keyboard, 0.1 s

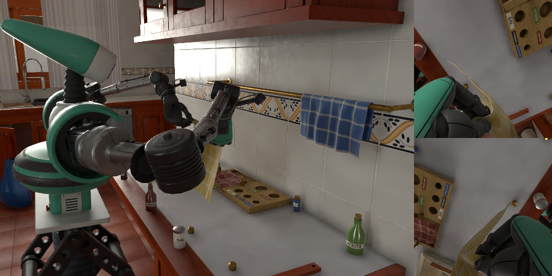R 39 240 1068, -16 22 96, 7 98 -21, 0, tips 14 47 124, 21 54 126, 3 47 126, -13 47 122, -28 49 109. L -61 233 1266, 66 21 -72, 11 -98 -18, 0, tips 15 -49 122, 23 -54 127, 5 -50 124, -13 -47 122, -27 -49 109. Base. Camera 591, 0 23 97, 100 1 0

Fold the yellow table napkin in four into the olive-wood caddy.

-
